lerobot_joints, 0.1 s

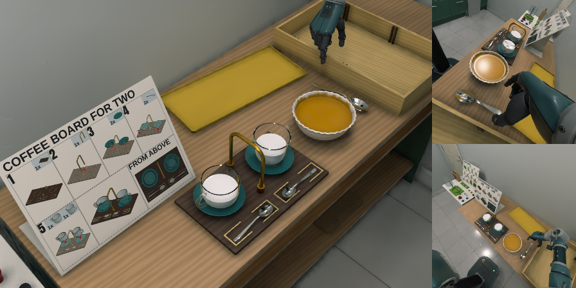R joints 79 52 -89 63 -60 84 105, 545 -302 160, -23 -10 -97, 7 99 -12, 50, tips 15 4 124, 15 95 126, 6 43 75, -10 40 66, -21 39 60. Torso joints 817. Base. Camera 3 883 1090, 44 -53 -72, -77 -63 -1
{"j1.pos": 79.3, "j2.pos": 52.2, "j3.pos": -89.4, "j4.pos": 62.5, "j5.pos": -59.8, "j6.pos": 84.2, "j7.pos": 104.6, "grip.pos": 52, "thumb_x.pos": 14.8, "thumb_y.pos": 3.8, "thumb_z.pos": 123.8, "index_x.pos": 15.2, "index_y.pos": 94.7, "index_z.pos": 125.8, "middle_x.pos": 5.8, "middle_y.pos": 43.4, "middle_z.pos": 74.5, "ring_x.pos": -9.6, "ring_y.pos": 40.4, "ring_z.pos": 65.9, "little_x.pos": -21.5, "little_y.pos": 38.8, "little_z.pos": 59.9, "t1.pos": 817.2, "forward.pos": 0.0, "left.pos": 0.0, "turn_left.pos": 0.0}

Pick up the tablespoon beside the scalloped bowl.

{"j1.pos": 76.6, "j2.pos": 50.4, "j3.pos": -89.5, "j4.pos": 59.8, "j5.pos": -60.0, "j6.pos": 82.2, "j7.pos": 102.3, "grip.pos": 39, "thumb_x.pos": 15.4, "thumb_y.pos": 13.7, "thumb_z.pos": 109.0, "index_x.pos": 15.2, "index_y.pos": 84.0, "index_z.pos": 115.7, "middle_x.pos": 6.0, "middle_y.pos": 43.3, "middle_z.pos": 75.0, "ring_x.pos": -9.5, "ring_y.pos": 40.3, "ring_z.pos": 66.4, "little_x.pos": -20.9, "little_y.pos": 38.7, "little_z.pos": 60.2, "t1.pos": 817.2, "forward.pos": 0.1, "left.pos": 0.1, "turn_left.pos": 0.0}
